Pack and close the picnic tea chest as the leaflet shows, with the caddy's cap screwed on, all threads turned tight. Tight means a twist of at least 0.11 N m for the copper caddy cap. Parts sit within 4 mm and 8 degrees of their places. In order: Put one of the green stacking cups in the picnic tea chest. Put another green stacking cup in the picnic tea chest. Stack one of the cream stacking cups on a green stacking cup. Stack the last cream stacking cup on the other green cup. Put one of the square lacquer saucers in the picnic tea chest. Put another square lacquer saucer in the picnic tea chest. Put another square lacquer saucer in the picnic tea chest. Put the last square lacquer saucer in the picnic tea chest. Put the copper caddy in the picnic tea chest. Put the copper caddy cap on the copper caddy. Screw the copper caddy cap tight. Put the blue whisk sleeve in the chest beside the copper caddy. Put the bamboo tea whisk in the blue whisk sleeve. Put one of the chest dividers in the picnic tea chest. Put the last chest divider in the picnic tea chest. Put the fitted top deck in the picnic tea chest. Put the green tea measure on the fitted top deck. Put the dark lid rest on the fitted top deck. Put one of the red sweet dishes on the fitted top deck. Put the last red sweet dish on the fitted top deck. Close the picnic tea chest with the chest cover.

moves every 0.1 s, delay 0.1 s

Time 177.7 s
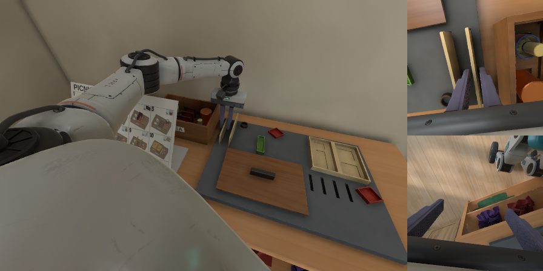C544 R589564191500600500435500576128e584526122 L522625387500600500406500534020e459546347 E549544

hold
hold
hold
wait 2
L500490500
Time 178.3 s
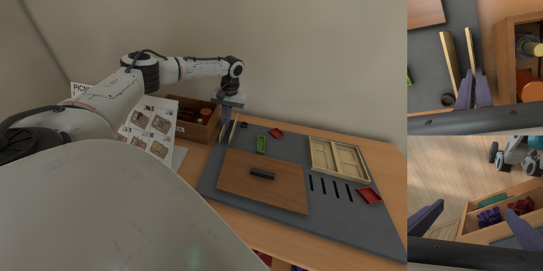C544 R589564191500600500435500576128e584526122 L522625387500600500406500534005e459546347 E549544

L500479500
L500467500
L500459500
L499453501e500480500
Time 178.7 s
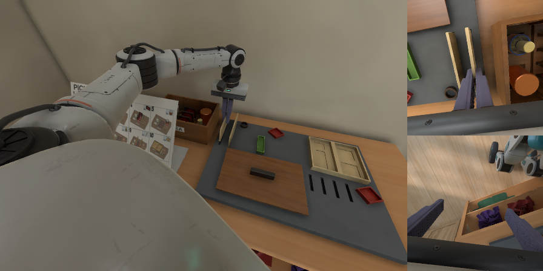C544 R589564191500600500435500576128e584526122 L522614387500600500406500534005e458543347 E549544

L495452502e500478500
L479464507
L462479513
L452490518500499500500
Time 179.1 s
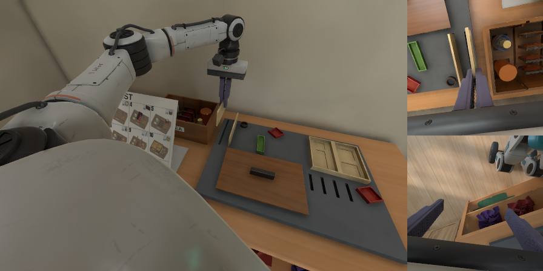C544 R589564191500600500435500576128e584526122 L515596389500600500406500534005e455535347 E549544

L450495518
L451498517
L451499518
L450501518
